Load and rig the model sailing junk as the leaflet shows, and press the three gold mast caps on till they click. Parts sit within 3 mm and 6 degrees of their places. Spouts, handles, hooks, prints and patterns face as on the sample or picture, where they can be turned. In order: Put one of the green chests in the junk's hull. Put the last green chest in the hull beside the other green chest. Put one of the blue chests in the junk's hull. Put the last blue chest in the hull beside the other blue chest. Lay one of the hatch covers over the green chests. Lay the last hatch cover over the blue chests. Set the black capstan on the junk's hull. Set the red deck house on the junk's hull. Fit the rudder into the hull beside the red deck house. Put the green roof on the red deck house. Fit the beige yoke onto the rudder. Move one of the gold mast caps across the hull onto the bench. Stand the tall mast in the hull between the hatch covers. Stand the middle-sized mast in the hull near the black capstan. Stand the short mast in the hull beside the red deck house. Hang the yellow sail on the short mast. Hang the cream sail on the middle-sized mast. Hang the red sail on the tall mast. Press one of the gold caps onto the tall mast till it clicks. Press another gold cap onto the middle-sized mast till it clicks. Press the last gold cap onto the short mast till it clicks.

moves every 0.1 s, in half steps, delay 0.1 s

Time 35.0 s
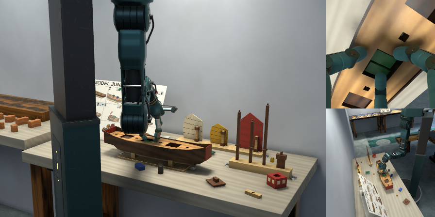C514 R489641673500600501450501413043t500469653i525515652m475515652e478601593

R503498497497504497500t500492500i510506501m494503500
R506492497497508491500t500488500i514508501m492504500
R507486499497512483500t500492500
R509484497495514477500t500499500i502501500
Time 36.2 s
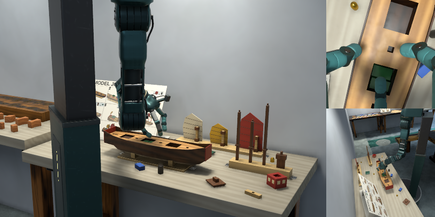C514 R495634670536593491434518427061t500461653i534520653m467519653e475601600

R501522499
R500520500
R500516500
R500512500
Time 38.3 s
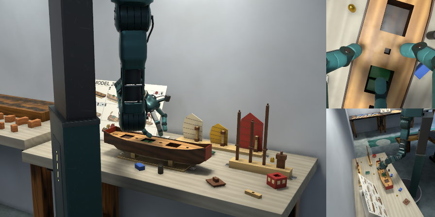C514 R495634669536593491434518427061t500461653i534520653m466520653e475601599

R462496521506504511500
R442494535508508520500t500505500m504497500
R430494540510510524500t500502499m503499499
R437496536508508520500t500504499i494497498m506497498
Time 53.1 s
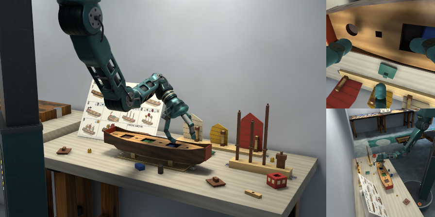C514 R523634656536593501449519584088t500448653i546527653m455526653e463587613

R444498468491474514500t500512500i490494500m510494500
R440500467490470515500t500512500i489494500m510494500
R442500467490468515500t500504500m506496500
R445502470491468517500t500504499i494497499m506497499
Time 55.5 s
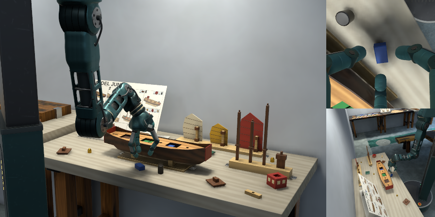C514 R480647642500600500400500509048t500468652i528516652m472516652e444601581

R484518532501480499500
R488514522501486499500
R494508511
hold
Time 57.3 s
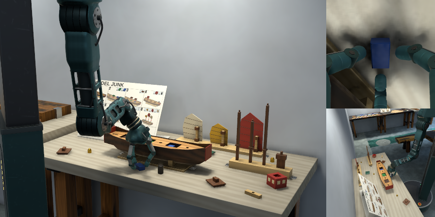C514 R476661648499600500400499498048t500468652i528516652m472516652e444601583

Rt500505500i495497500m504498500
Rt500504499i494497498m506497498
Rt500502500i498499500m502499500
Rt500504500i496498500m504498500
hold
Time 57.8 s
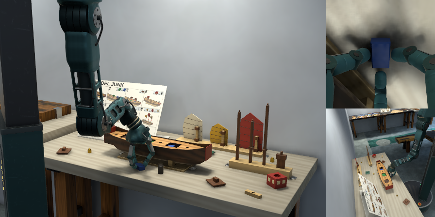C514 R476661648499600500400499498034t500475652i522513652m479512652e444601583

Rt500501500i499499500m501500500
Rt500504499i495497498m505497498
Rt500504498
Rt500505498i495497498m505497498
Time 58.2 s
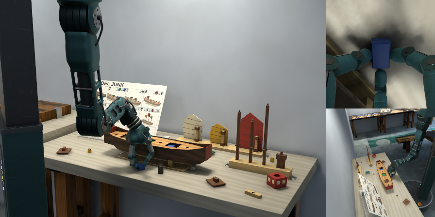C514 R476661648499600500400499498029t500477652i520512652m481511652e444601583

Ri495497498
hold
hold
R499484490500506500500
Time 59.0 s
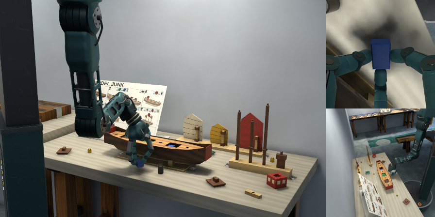C514 R476655642498600501401498510024t500479652i519511652m485508650e443601580

R521450485500540503500
R532454510499540504500
R539460529499536504500
R538470533500528503500
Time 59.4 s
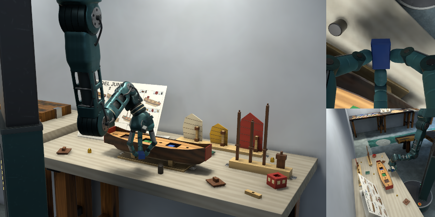C514 R481645641497600502407496538024t500479652i519511652m485508650e445600583

R531480526499518501500
R515488513499510501500
R506494503500504500500
R500500500
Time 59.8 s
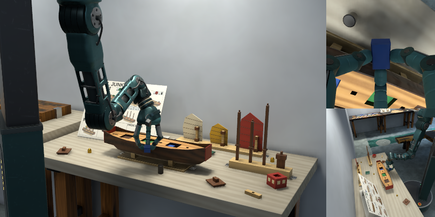C514 R486641645495600502413495549024t500479652i519511652m485508650e450598593

hold
R500500500
R500490500e499490499
R500474500e499474499
R500458500e500460500
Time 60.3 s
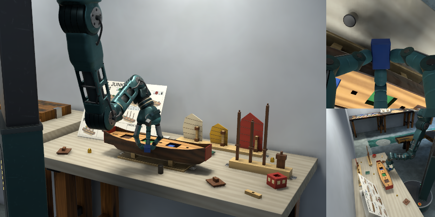C514 R486640645496600502413495548024t500479652i519511652m485508650e449597593

R500448500e500456500
R500446500e501456501
R500452500e500456500
R500464500e500456497
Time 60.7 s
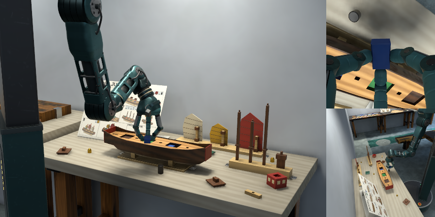C514 R486630645496600502413495548024t500479652i519511652m485508650e450589593

R500482500e499468496
hold
hold
hold
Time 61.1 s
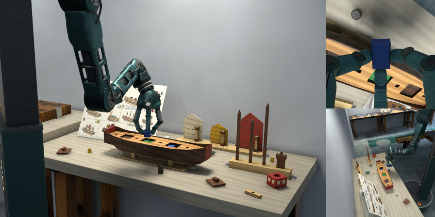C514 R486625645496600502413495548024t500479652i519511652m485508650e449582593

hold
R518504507500508500500
R537510517499516499500
R555514525499526499500
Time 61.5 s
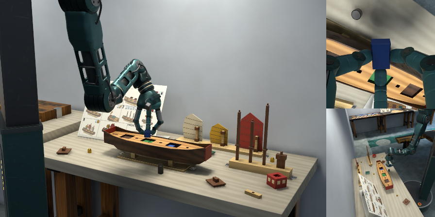C514 R487626646496600502414495550024t500479652i519511652m485508650e450582594

R565518529497534497500
R569520533497538497500
R567520535497538497500
R567520532499538496500
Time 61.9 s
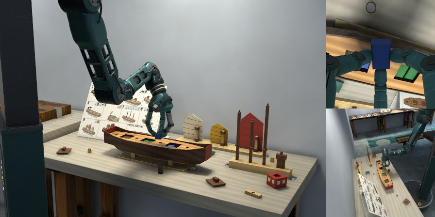C514 R500630651498600501427498568024t500479652i519511652m485508650e458577604

R565522529499536496500
R553522523500526497500
R539520518500516500500
R520512509500508500500
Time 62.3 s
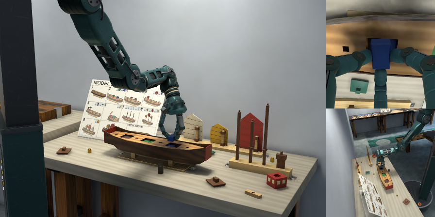C514 R513634658500600500445500584024t500479652i519511652m485508650e469566617

R506504503
hold
hold
hold
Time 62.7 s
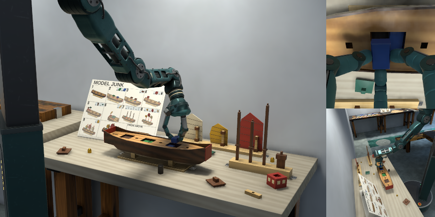C514 R515636659500600500448499586024t500479652i519511652m485508650e472563620

hold
R501508499499502501500
R503514497497504503500
R503516497497502503500
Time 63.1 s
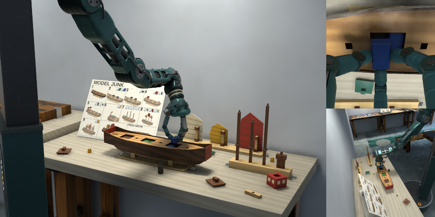C514 R515636659499600500449500586024t500479652i519511652m485508650e472562620

R501512499497502503500
R500512497
R501510499500500500500
R500510500
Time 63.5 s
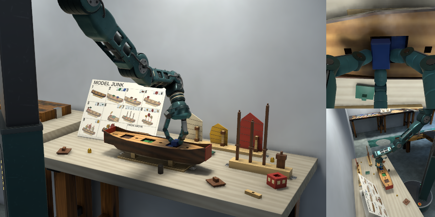C514 R516639658497600498450500587024t500479652i519511652m485508650e475558623

R500508500
hold
hold
hold
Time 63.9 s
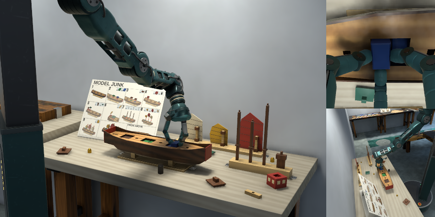C514 R516641658498600498450500587024t500479652i519511652m485508650e475558623

Rt500501500i497499499
Rt500501500i499500500
Rt500499500i501501500m499501500
Rt500498500i502501500m498501500
Rt500497500i502501500m497502500
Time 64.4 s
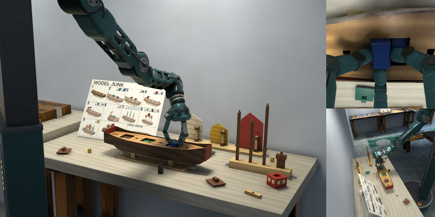C514 R516641658498600498450500587026t500478652i521512652m485509650e475558623

Rt500496500i502501500m497502500
hold
Rt500497500
hold
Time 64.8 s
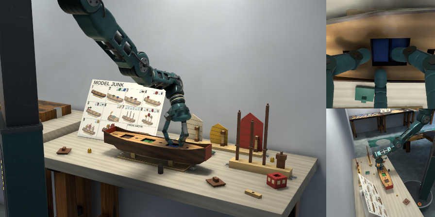C514 R516641658498600498450500587032t500475652i523513652m482510650e475558623

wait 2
Rt500496501i502501500m496503501
Rt500495501m494503502
Rt500495501m494503502
Rt500496501
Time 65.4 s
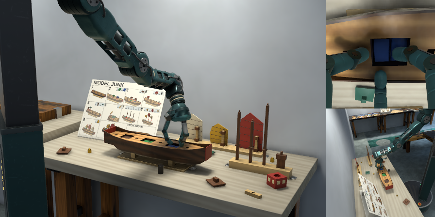C514 R516641658498600498450500587037t500472652i524514652m479512651e475558623

R500502500m497502501
Rm496502501
hold
R501492499500498500500t500504500i496498500m502499501
R503476497500494500500t500505500
R510460487500486500500t500505500i496498500m504498500
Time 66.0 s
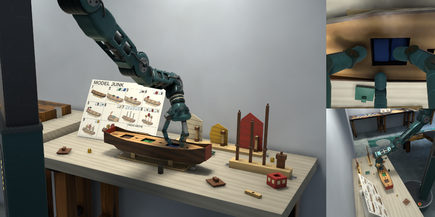C514 R516640658498600498450500586042t500469653i524514652m476514652e475558623

R523452469500478500500t500505500i497498500m504498500
R533456448500472500500t500502499i497498499m503498499
R545470434501468501500t500505499i494496498m506496498
R550486429500466500500t500501500i499499500m501499500
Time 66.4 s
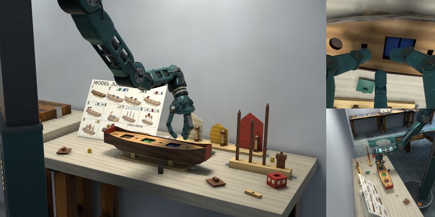C514 R520631653498600498438500578030t500476652i520512652m480511652e472567614

R552496427501464499500t500504499i496498498m504498498
R549502430501464499500t500500501i502501501m498501501
R548508431501464499500
R549512433501464499500
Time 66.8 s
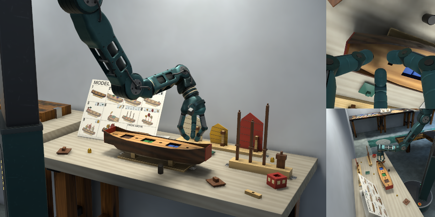C514 R530630638498600499420499560023t500479652i516510651m483510651e471574601

R549516433501464499500
R549522433501464499500
R548530431499464499500
R545542437500464497500
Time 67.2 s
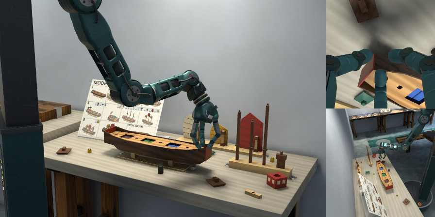C514 R541633624499600500407499537027t500478653i519511652m481511652e471577592

R538556444501466499500
R527556459501476499500
R516546479500486497500
R506530494
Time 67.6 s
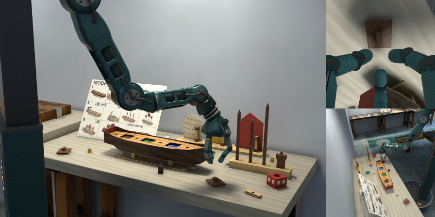C514 R549643612499600500401499515027t500478653i519511652m481511652e473578586

R500516500500498500500
hold
hold
hold
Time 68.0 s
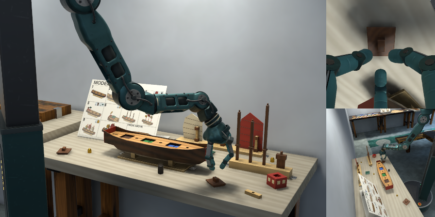C514 R549648612500600500401500513027t500478653i519511652m481511652e474578586

R499514499
R499530499
R500544497
R500546497500500497500
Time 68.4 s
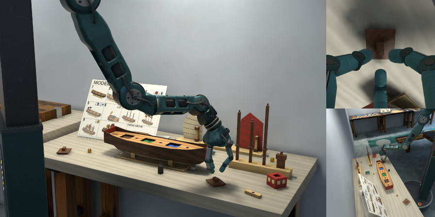C514 R549652611499600500401499513027t500478653i519511652m481511652e474578586

R499540499
R500526500
R500512500
hold
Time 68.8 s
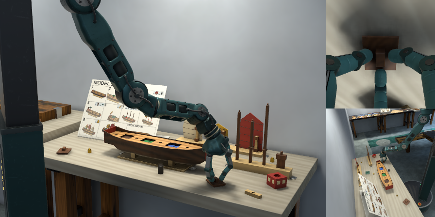C514 R549659611501600500401501513027t500478653i519511652m481511652e476576587

hold
Rt500503499i498499500m502499500
Rt500506499i496498500m504498500
Rt500505500
Rt500504500i496498500m504498500
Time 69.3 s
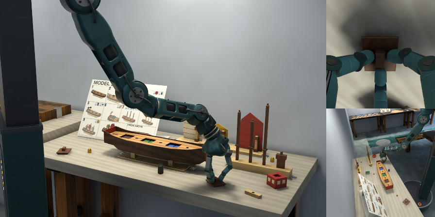C514 R549659611501600500401501513021t500482652i517510652m483510652e476576587

Rt500504500i496498500m504498500
Rt500505500i496498500m504498500
Rt500499500i500500499m504498500
Rt500502499i497498498m503498498
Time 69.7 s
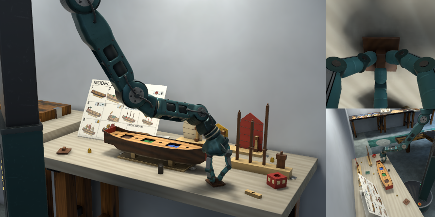C514 R549659611501600500401501513014t500485653i514508653m487508653e476576587

Rt500506496i491495495m508496495
Rt500511495i487492493m511494493
Rt500511495i486492493m511494494
Ri487492493
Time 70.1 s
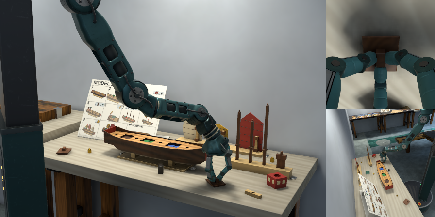C514 R549659611501600500401501513011t500486652i513507652m489506651e476576587

hold
Ri488492493
Ri488492493
R500498500
R500482500500498500500
R499460501500496500500
R493432507500492500500i488491493m509494495
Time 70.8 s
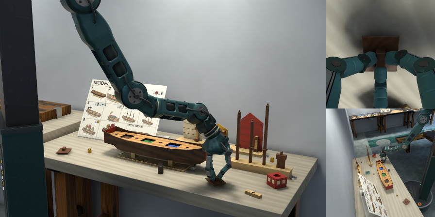C514 R549657611501600500401501512010t500486652i512507652m490506651e475577586

R486414514500486500500i488491493
R473408526500482500500i488491493
R458414540499480501500i488491493
R444430554499480501500i488491493
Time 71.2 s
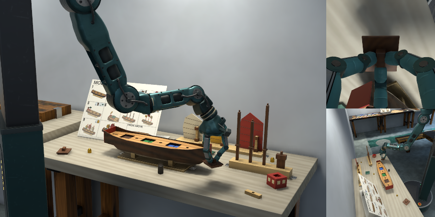C514 R545639615501600500400501502011t500486652i512507652m490506651e469580584

R434450564500480503500i488491493
R427470571501478501500i488491493m509494495
R424482574501478501500i489491493m509494495
R421494574500478500500i489491493m509494495
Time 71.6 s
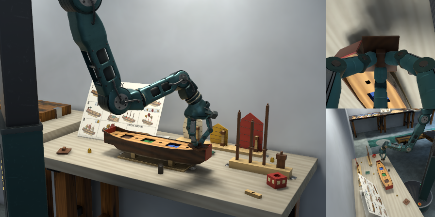C514 R531630628501600500401501486011t500486652i512507652m489506651e462582586

R421500577500478500500i489490493m509494495
R423504575500478503500t500511495i489490493m509494495
R421506577500478503500i489490493m509494495
R421504574501478501500i489490493m509494495
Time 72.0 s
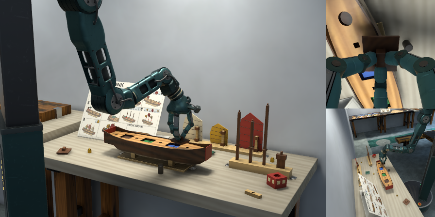C514 R514630644500600499404500471010t500486652i512507652m489506651e456583588

R421504574501478501500i489490493m509494495
R421506574501480501500i489490493m509494495
R424508574500482500500i489490493m509494495
R427510571500482500500i489490493m509494495
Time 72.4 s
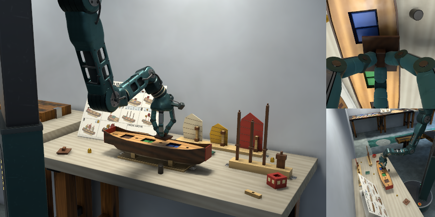C514 R498631659500600500410500457010t500486652i512507652m489506651e453582593

R433512566501486501500i489490493m509494495
R448514550501490501500i489489493m508494495
R467516532i489489493m508494495
R484510513t501511494i489489493m508494495
